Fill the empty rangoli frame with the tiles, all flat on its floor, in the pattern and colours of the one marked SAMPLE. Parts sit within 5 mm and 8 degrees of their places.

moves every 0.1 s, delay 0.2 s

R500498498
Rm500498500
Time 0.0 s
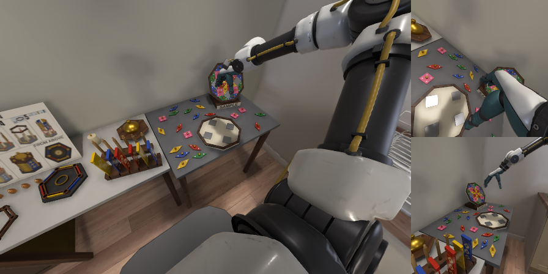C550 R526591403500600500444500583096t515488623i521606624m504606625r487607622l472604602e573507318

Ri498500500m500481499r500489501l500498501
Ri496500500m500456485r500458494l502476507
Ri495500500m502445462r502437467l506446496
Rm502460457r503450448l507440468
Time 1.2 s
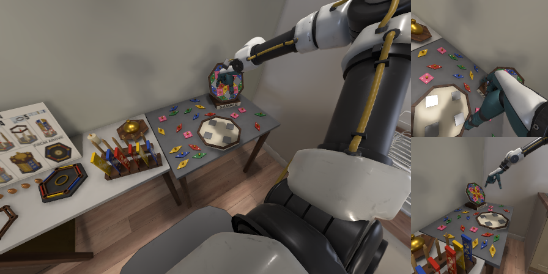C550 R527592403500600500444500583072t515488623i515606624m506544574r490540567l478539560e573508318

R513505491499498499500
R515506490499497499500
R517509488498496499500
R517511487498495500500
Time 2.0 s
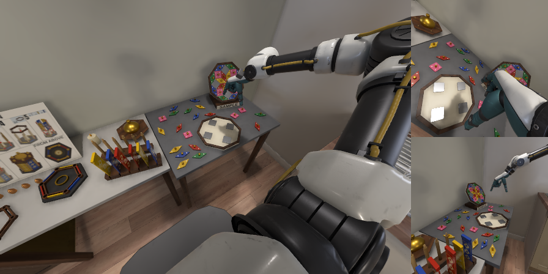C550 R538600396501600496435504576072t515488623i515606624m506544574r490540566l478539560e592524313

R501518483499491500500
R496518483500490501500
R492517484501490501500e513552493
R489516485501489501500e509551493
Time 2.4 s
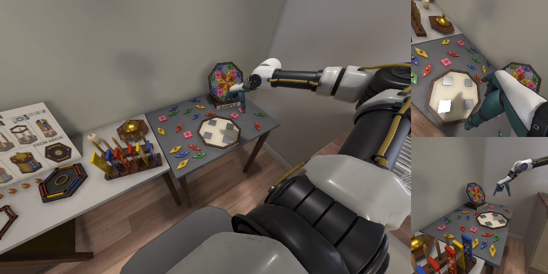C550 R538608389500600496425503566072t515488623i515606624m506544574r490540566l478539560e601541310

R487513487502490501500e503545496
R484512488502491502500e499543498
R484508490502491501500
R484508491502492501500
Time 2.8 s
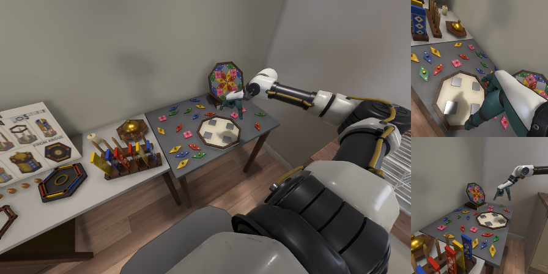C550 R534614385499600498418501557072t515488623i515606624m506544574r490540566l478539560e602560309

R484505493502493501500
R487503494502495501500
R489501495502496501500
R493500497
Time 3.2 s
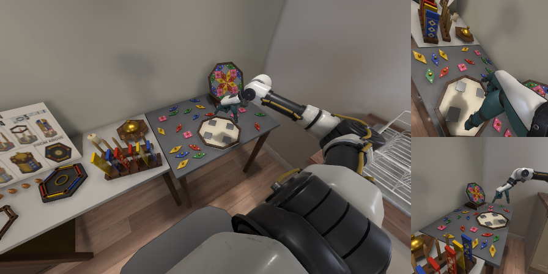C550 R528617382498600501412498548072t515488623i515606624m506544574r490540566l478539560e600573308

R496499498500499500500
hold
hold
hold
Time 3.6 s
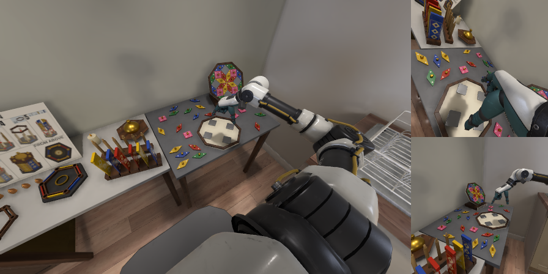C550 R526617381498600501411497546072t515488623i515606624m506544574r490540566l478539560e599576308

hold
hold
R499497498
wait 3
R494502500t500506502i500494502
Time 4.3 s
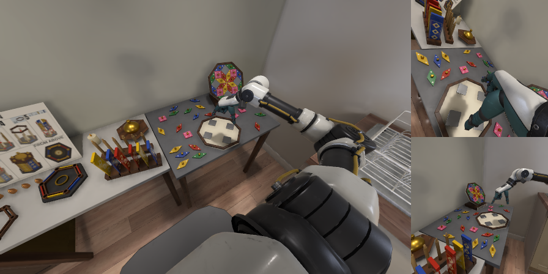C550 R526617381498600501411497546072t515488623i515606624m506544574r490540566l478539560e599575308

R488506502501500501500t500512501i500489501
R480510503i500488501
R476512504t500511500i500489500
R470515504t500511500i500488500
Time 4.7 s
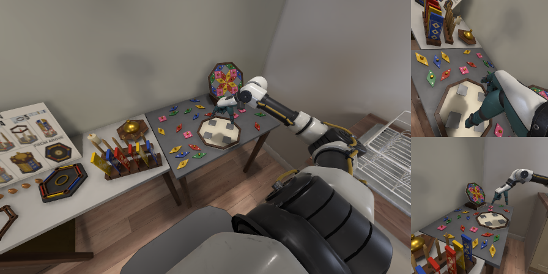C550 R524619382497600502411496546058t515497625i515596626m506544574r490540566l478539560e593586309

R467517505t500512500i500488500
R465519506t500512500i500489500
R464520506t500511500i500488500
R463520506t500510500i500489500
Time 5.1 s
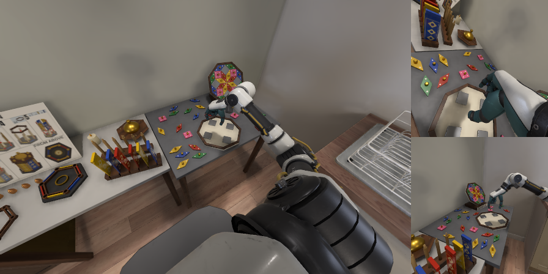C550 R512625384496600501411496546037t515510625i515581626m506544574r490540566l478539560e572606310

R463520506t500509500i500495500
R463520506t500501499i500496499
R464520505t501511498i501486497m500500498r500500498l500501498
R466518505t500503499i500496499m501500500r500500499l500500499
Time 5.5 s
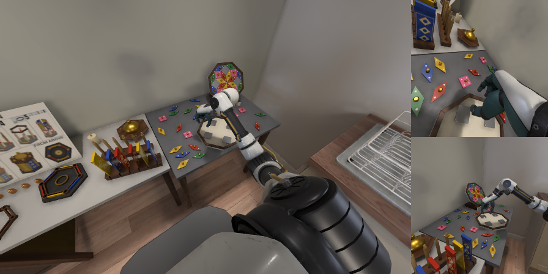C550 R495636387497600501411496546020t515522624i516570625m506543574r490540566l478539560e550615309

R468517505t501512498i501490498m500500498r500500498l501500498
R472514504t499497501i499507501m500500501r500500501l501500501
R477512503
R482510502i499508502
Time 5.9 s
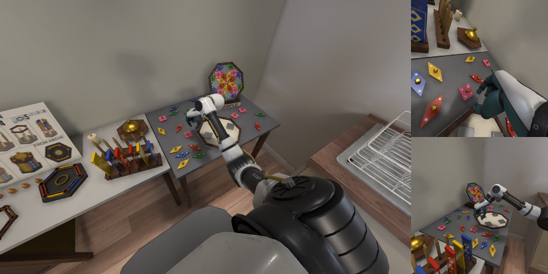C550 R484642389497600501411496546007t516530623i516561624m506543573r490540565l479539558e534617308

R488510501
R494512500
R498513499
R500509499
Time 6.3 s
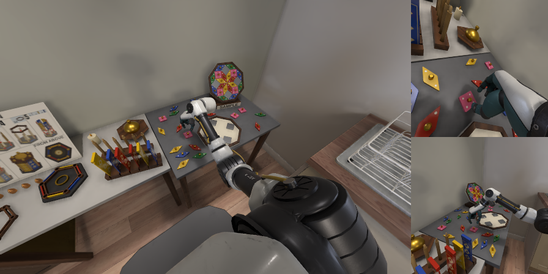C550 R477648390497600502411496546017t515524624i515570626m506543574r490540566l479539559e529617308

hold
hold
hold
hold
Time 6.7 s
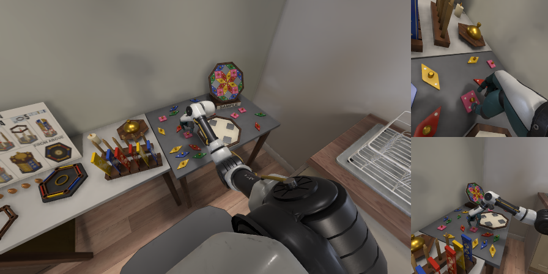C550 R477651390497600502411496546017t515524624i515570626m506543574r490540566l479539559e529617307

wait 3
R499506499t500505500i500494500
R499513499500500499500
R499514499t500505500i500494500
R499509499t500504500i500493500
R500504499t500504500i500494500
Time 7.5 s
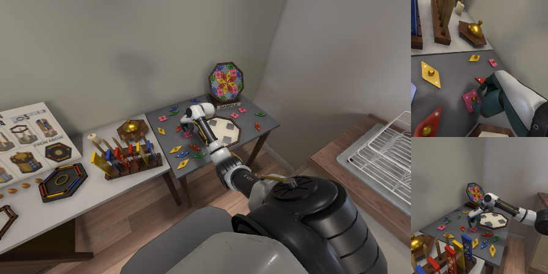C550 R477656391498600501411497546009t515529624i515564626m506543574r490540566l479539559e528617307

Rt500504500i501493500
R500498499t500504500i501493500
Rt500504500i501493499
Rt501503499i501495498
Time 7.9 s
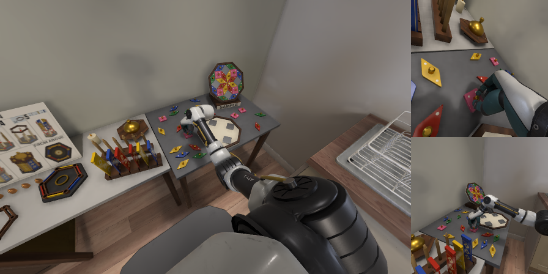C550 R477657391497600502411497546002t515533625i516557627m506543574r490540566l479539559e528617306

Rt501508497i501492496m500500497r500500497l500500498
Rt501510497i501492497
Rt501510497i502491497m500500497r500500497l501500497
Rm500500497r500500497
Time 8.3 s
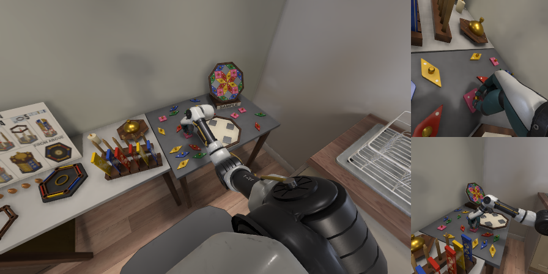C550 R477657391498600502411497546001t515533624i516556626m506544572r490540564l479539558e528617306

R500496499m500500497r500500497l501500498
R500492499i501490497m500500497r500500497l500500498
R500486499
R500479499m500500497r500500497l500500498
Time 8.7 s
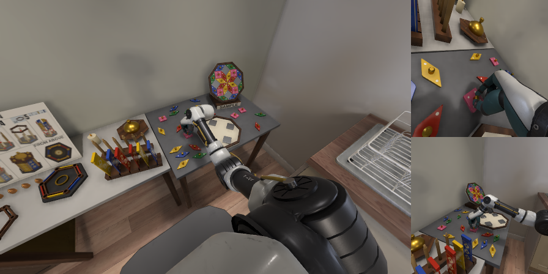C550 R477656391498600502411497546001t515534624i517556626m506544568r490540561l479539555e528617307

R503476498
R510474495m500500497r500501498l500501498
R521478492
R532482489
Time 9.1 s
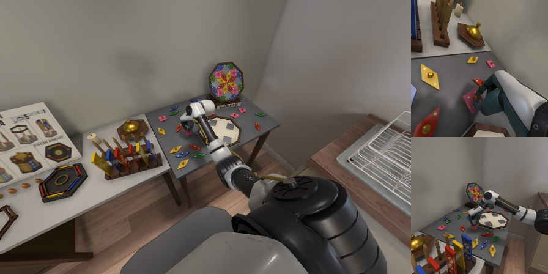C550 R479648390498600502411497546001t515534624i517556626m506544565r491540558l479540553e530617307

R541488487499501500500m500501498r499501499l500501499
R546493485
R549497484500502500500
R549498484r500501499l500501499
